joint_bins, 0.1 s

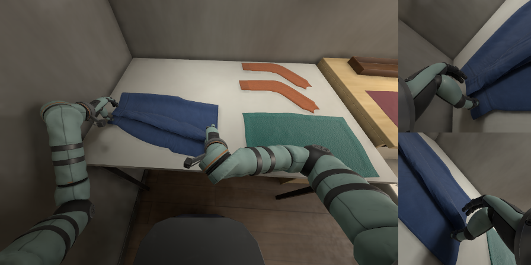R joints 63 32 -66 130 59 -143 142, 459 -39 793, 28 -1 -96, 96 -5 28, 51, tips 13 7 105, 18 72 105, 3 71 105. L joints 31 25 21 106 54 -88 19, 599 372 793, 28 -2 -96, -96 5 -28, 52, tips 13 -7 104, 18 -71 105, 3 -71 105. Torso joints 140. Base. Head 0 42. Camera 213 1 1233, 54 0 -84, 0 -100 0

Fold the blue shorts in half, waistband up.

127 127 128 128 128 127 129 163 128 128 128 128 128 128 128 128 128 127 128 128 129 128 127 128 163 128 128 128 128 128 128 128 128 128 128 128 128 128 128 128
